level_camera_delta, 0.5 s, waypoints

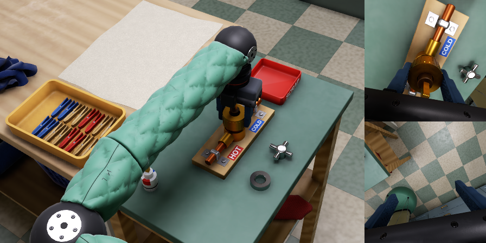R 530 647 1086, 0 100 0, 80 0 60, 110. L 56 867 806, 0 100 0, 90 0 -44, 53. Base. Camera 943, -6 73 68, 100 8 0

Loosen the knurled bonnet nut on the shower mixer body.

R500500500 L499496500500374500490 B500500500
